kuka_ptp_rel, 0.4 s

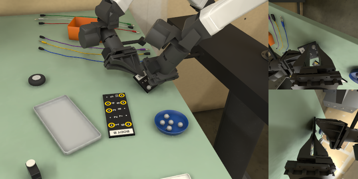R joints 12 53 74 50 30 -6, 447 -67 34, -16 86 -49, -25 45 86, 5. L joints 36 33 100 19 78 52, 398 -35 23, 25 -44 -86, -16 86 -49, 26. Camera 776 644 563, -32 -73 -60, -93 38 3

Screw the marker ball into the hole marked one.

R: GRIP(0.0)
L: PTP_REL {A1 -1.26, A2 -3.31, A3 9.73, A4 -5.86, A5 -0.64, A6 45.33}
L: GRIP(22.9)
